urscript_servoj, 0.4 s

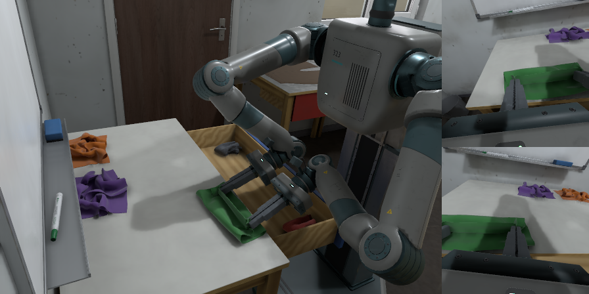R joints 83 -8 -147 129 -154 116 166, 483 -67 809, 87 -12 -47, -14 -99 -1, 2. L joints 46 29 -106 135 -25 -110 98, 478 105 810, 88 2 -47, 3 -100 0, 2. Torso joints 703. Base. Camera 911 714 1469, -40 -77 -49, -90 44 5
servoj([1.4539, -0.1324, -2.5609, 2.2530, -2.6803, 2.0219, 2.8889]) # right
rq_move(251) # right
servoj([0.7972, 0.5147, -1.8496, 2.3512, -0.4400, -1.9198, 1.7032]) # left
rq_move(250) # left
set_torso([0.703])
set_base([0.000, 0.000, 0.0000])

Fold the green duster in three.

servoj([1.4591, -0.1264, -2.5561, 2.2638, -2.6756, 2.0144, 2.8863]) # right
rq_move(221) # right
servoj([0.7871, 0.5189, -1.8400, 2.3535, -0.4462, -1.9197, 1.6861]) # left
rq_move(221) # left
set_base([0.000, 0.000, -0.0001])
